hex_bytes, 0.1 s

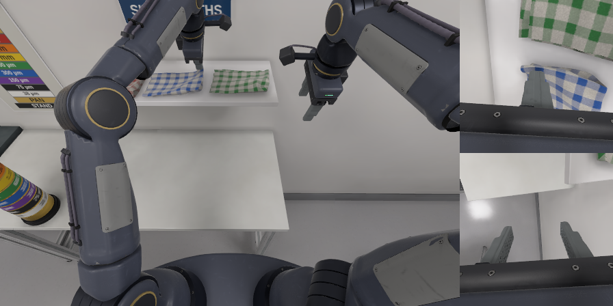R 194 336 419, 0 96 26, -1 -26 96, 66. L -97 339 614, 0 93 38, 0 38 -93, 0. Base. Head 0 52. Camera 748, 0 79 61, 100 0 0

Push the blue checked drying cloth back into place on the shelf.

800800800800800800671810816828800800800FFF800800800800800
